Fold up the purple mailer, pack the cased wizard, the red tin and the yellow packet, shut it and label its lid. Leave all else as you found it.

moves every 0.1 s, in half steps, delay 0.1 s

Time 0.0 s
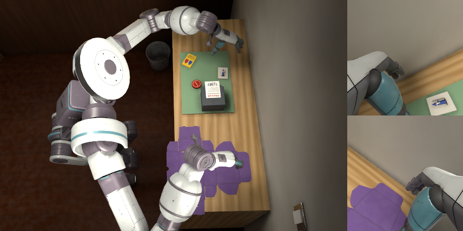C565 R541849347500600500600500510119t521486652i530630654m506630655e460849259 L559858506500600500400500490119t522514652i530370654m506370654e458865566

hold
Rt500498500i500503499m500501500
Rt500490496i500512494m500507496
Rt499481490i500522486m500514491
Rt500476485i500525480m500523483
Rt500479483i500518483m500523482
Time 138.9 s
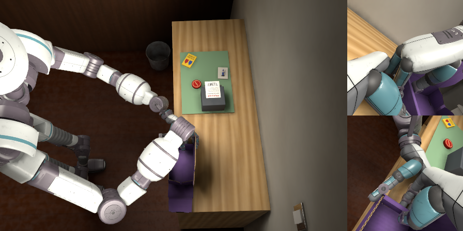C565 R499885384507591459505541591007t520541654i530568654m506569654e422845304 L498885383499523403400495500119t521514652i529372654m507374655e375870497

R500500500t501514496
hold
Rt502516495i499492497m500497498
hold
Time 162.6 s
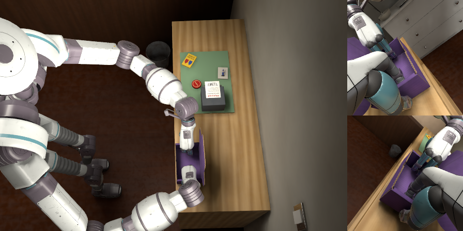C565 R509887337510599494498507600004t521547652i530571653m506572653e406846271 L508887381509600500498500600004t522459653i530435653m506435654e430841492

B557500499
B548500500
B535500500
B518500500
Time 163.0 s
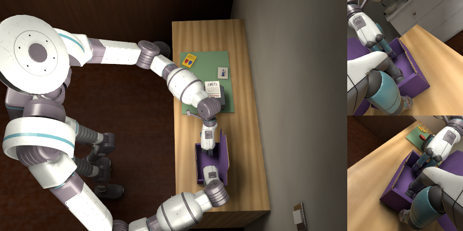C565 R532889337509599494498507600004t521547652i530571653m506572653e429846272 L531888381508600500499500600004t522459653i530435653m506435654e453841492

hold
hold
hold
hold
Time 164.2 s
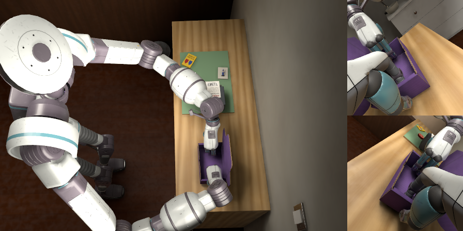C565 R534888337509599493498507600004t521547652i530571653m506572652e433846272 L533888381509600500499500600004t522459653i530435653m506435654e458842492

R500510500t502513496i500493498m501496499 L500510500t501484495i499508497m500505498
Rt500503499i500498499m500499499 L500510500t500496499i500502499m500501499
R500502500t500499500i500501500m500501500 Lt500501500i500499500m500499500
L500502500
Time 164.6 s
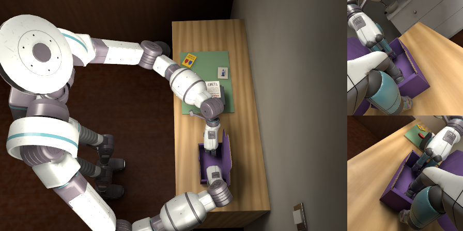C565 R534889337509599494498507600006t521546652i530572653m506573653e433846272 L533889381509600500499500600005t521460653i530435653m506434654e458842491

Ri500501500m500501500 Lt500501500i500499500m500499500
Rt500499500i500501500m500501500 Li500499500m500499500
R500502500t500497500i500504500m500504500 Lt500503500i500496500m500496500
Rt500489501i500509501m500509501 Lt500506500i500488501m500490500
Rt501487501i500511501m500509501 Lt500509500i500484501m500487500
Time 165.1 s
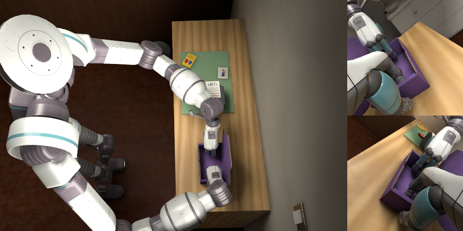C565 R534890337509599493498507600012t521543652i530576653m506576653e433846272 L533889381509600500498500600011t521463653i530432653m506431654e458842491

Rt501491501 Li500479501m500486500
Ri500503501m500503501 Lt500503500i500481501
Li500486501
Rt500499500 Lt500498500
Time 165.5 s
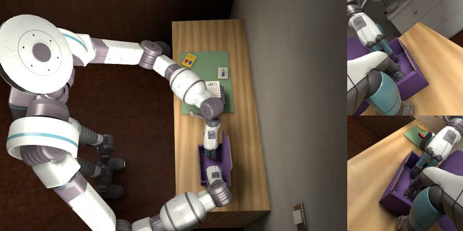C565 R534890337509599493498507600032t522532653i530585655m506584654e433846272 L533889381509600500498500600037t521471653i530411654m506416654e458842491

hold
R498490498502500502500t500501500i500499500m500499500 L498492502500500502500t500497500m500501501
R493456493507498507500t500501500 L495456509501498506500i500504501
R490426485511498509500i500499500 L494422515501498508500t500499500i500509500m500501500
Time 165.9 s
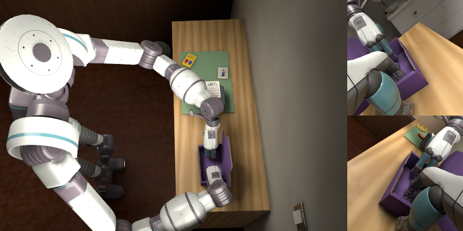C565 R534888337508599494498506600031t522532653i530584655m506584654e433846272 L533888382508600500498500600037t521468653i530406654m506416655e458842492

R492420475509498507500 L495410525501498506500t500495499i500502500m500502499
R492448473505498505500 L494436527t500501500i500501500m500500499
R497484478503500504500 L497476523t500501500i500502500
R500514488 L500510516500500502500t500499500i500502500m500501500
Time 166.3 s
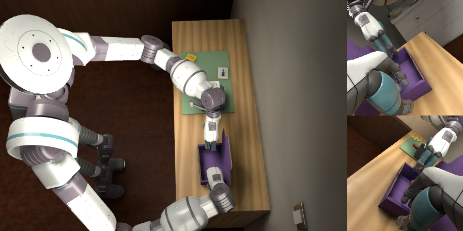C565 R532875333504600500497500600030t522533653i530584655m506583654e434842268 L531873386505600500497500600032t521466653i530411655m506417654e460837496

R501530496 L501530506t501492498i500505499m500503500
R502532498 L503530504t501487497i500507499m500504500
R501532496m500501502 Lt501490498i500506499
Lt499508502i500501501m500498502
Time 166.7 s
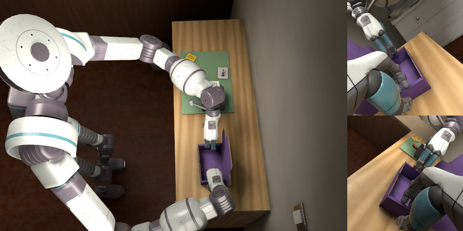C565 R532877333505600502497499600030t522533653i530584655m506582652e433842268 L531874387505600499497502600020t522458651i530416654m506419653e459837497

Rm500502504 L503528506m500496503
hold
R503524494m500503504 Lm500496503
R503496494m501504505 L504500499m500496503
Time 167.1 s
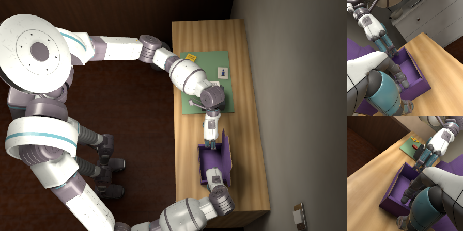C565 R532877333505600502497498600029t522533653i530584655m505581652e433842268 L531874387505600498497502600030t521467653i530415655m506418653e458837497

R503460492i500499499m501505505 L503464495i500502500
R505448493m501503503 L503452492504500501500m500496503
R501458496i500499500m500499500 L501460494i500501500m500499500
Rm499498498 Lm500501499
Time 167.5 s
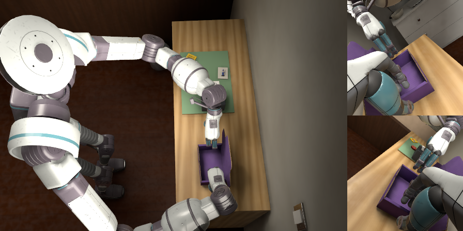C565 R533870331504600500497500600031t522533653i530583654m506586657e435840267 L532868386504600500497501600032t521468653i530417655m506414656e461835497

Li500499500m500502498
R502502502m500499498
Ri500501500
hold
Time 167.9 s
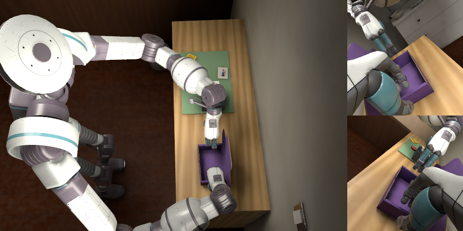C565 R532870332504600500497500600030t522533653i530583655m506584655e435840267 L531868386504600500497500600031t521468653i530416655m506416654e461835497

R496500501 L500502500
hold
hold
hold
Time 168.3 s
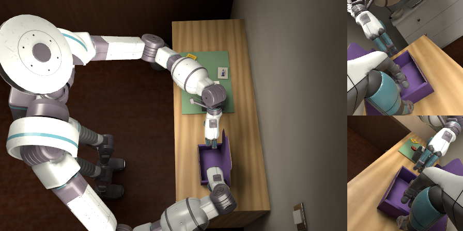C565 R532869332504600500497500600031t522533653i530584655m506584654e435840267 L531868386504600500497500600031t521468653i530416655m506416654e461835496

R488500504503490492500 L495490535500486502500t500502500i500498500m500498500
R477494509505480481500 L490478572499470504500t500505500i500495500m500495500e465490569
R463490511509474475500 L494474600499462504500t500509500i500492500m500492500
R459486512509474475500 L500480603497462505500t500511500i500490500m500490500
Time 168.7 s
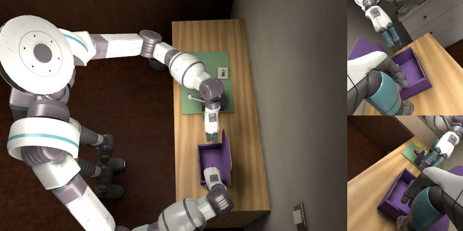C565 R530869333512599503488498599031t522533653i530584655m506584654e432840265 L531865395502600500484500599038t521471654i530413655m506413654e458834503

R459492508509476477500 L512490601499462504500t500511500i500489500m500489500
R462492505511476476500 L524498598500460502500t500511500i500489500m500489500
R462494503511476474500 L531504595500460500500t500511500i500489500m500489500
R460492505511476474500 L531504595500462500500t501510500i500491500m500491500
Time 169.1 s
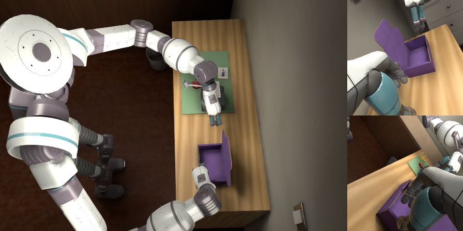C565 R522866335528595514471495595031t522533653i530584655m506584654e423842261 L533863416500600499458501591065t521484654i530399655m506399654e448832518

R459490508509476475500 L530502597500462500500
R460490505509476475500 L530502597502460500500
R462492505509476475500 L530504597502460500500
R462494505509476477500 L529504595502460500500
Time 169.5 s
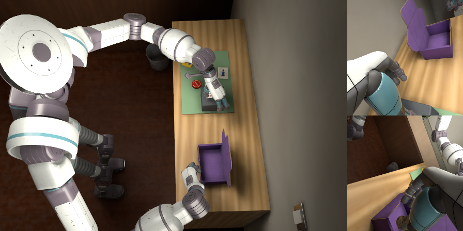C565 R514863337542587525454496589031t522533653i530584655m506584654e412843256 L539863435500600499434501576080t522492654i530392655m505392654e439830527

R460494505509474477500 L530504597502462500500
R464494505509476477500 L530504597502462500500e470482534
R478494505506486485500 L531502595500460498500
R492498503503494494500 L531502597500460498500
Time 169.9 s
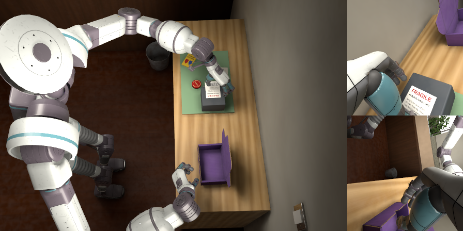C565 R507862338551577538440500580031t522533653i530584655m506584654e403844254 L545864455500600499416500555080t522493654i530392655m505392654e433827534

L529504595502460500500
L530506597502462500500
L529504593502462500500
L529508593502462500500
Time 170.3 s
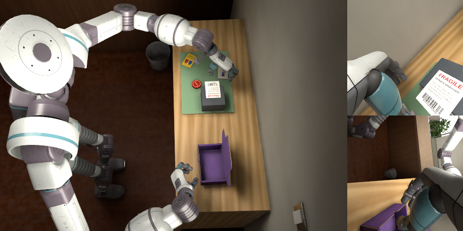C565 R507861338551576540439500579031t522533653i530584655m506584654e402844254 L552864474501600499405501530080t522493654i530392655m505392654e428825539

L522522584502468500500
L516542574502476500500
L506568560502484500500
L498580547e476514503
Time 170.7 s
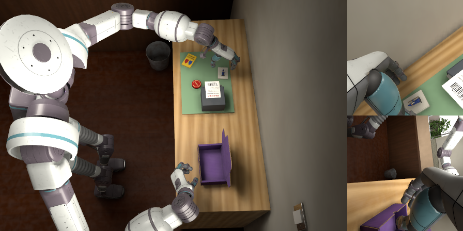C565 R507861338551576539439500579031t522533653i530584655m506584654e402844254 L556870491500600500400500509080t522493654i530392655m505392654e425825540

L495560525e482508504
L497522508500500498500
hold
hold
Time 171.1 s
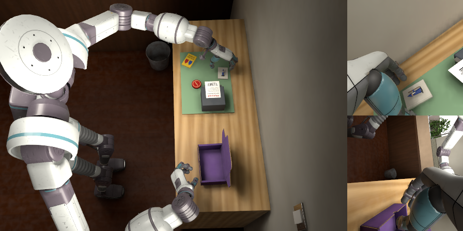C565 R507861339551576539439500579031t522533653i530584655m506584654e402844254 L555879496501600500400501507080t522493654i530392655m505392654e422827541

hold
L500502500
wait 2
R498498498
hold
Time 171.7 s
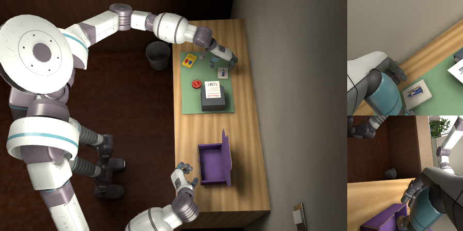C565 R507861338551576539439500579031t522533653i530584655m506584654e402844254 L555879496501600500400501507080t522493654i530392655m505392654e422827541

R500500500
hold
hold
L507508491t500497500i500502500m500502500
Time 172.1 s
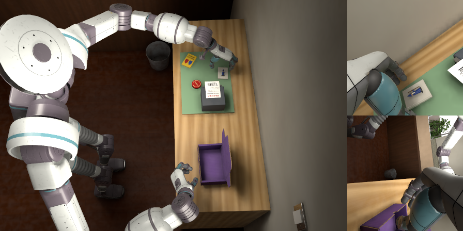C565 R507861338551576539439500579031t522533653i530584655m506584654e402844254 L555879496501600500400501507080t522493654i530392655m505392654e422827541

L513516480i500501500m500501500
L517524475t499500500i500500499m500501500
L515524480t499498500i500503500m500504500
L509528489t499500500i500501500m500501500
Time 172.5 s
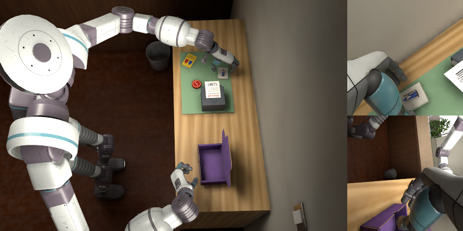C565 R507861338551576539439500579031t522533653i530584655m506584654e402844254 L558883492501600500400501507077t521491654i530393654m506393654e424829538

L503530494t500495500i500503500m500501500
L500522498t500499500i500503500m500502500
Lt500501500i500501500m500501500
Lt500497500i500503500m500503500
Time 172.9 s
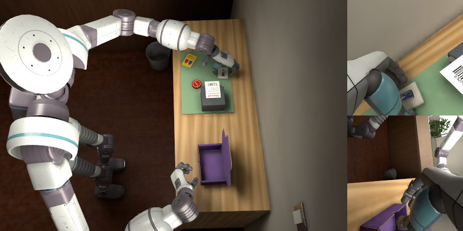C565 R507861338551576539439500579031t522533653i530584655m506584654e402844254 L558887491501600500400501507071t521488654i530397655m506396655e425832536

Lt500500499i500501500m500501500
Lt500497500i500505500m500505500
Lt500496500i500505500m500505500
Lt500495500i500505500m500505500
Lt500496500i500505500m500505500
Lt500496500i500505500m500505500
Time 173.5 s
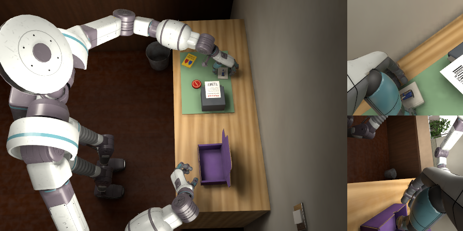C565 R507861338551576539439500579031t522533653i530584655m506584654e402844254 L558887491501600500400501507062t521484653i530402655m506402655e425832536

Lt500496500i500505500m500505500
Lt500501500i500501500m500505500
Lt500498500i500501500m500501500
Lt500493499i500504499m500501499
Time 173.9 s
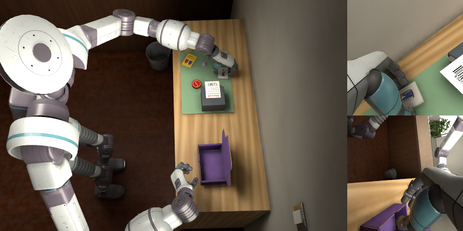C565 R507861338551576539439500579031t522533653i530584655m506584654e402844254 L558887491501600500400501507056t521483653i530407655m506407655e425832536

Lt501487499i500507499m500502499
Lt501487499i500507499
Lt501487499i500508499m500505499
Li500509499
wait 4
L500498502
hold
hold
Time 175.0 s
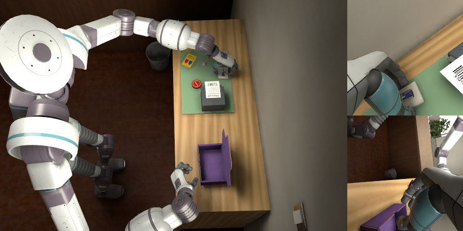C565 R507861338551576539439500579031t522533653i530584655m506584654e402844254 L558887491501600500400501507053t522481653i530408655m506407654e425831536

hold
L500474500
L500448498
L499422496500502500500
L497420492500504500500
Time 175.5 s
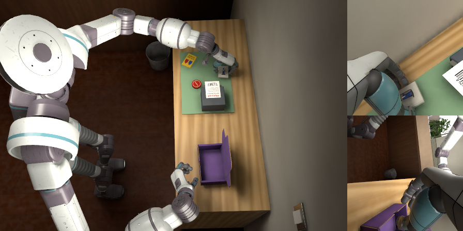C565 R507861338551576539439500579031t522533653i530584655m506584654e402844254 L559882491501600500400501507053t522481653i530408655m506407654e425830537

L495418480500508500500
L489428467500512500500
L484446446500520502500
L478466428500528502500e514488498
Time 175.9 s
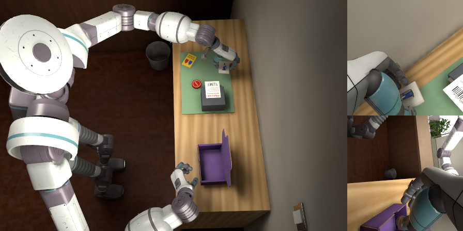C565 R507861338551576539439500579031t522533653i530584655m506584654e402844254 L557867488501600500401501512053t522481653i530408655m506407654e427825539

L473486407500534502500e515498492
L470494399500536500500e516506488
L467502395498538500500e520512481
L469500395498540500500
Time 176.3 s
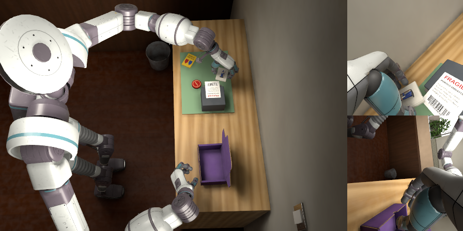C565 R507861338551576539439500579031t522533653i530584655m506584654e402844254 L552862471501600501406501534053t522481653i530408655m506407654e430824538

L469498395498540500500
L467500393498538502500
L469500393498538502500
L469500395498540500500
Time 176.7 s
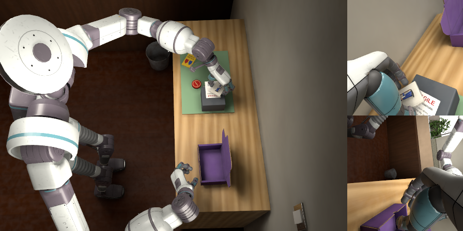C565 R507861338551576539439500579031t522533653i530584655m506584654e402844254 L546862449501600500418501558053t522481653i530408655m506407654e435827533

L469500395498540500500
L467500395500538500500
L467500395500538500500
L467500395500538502500
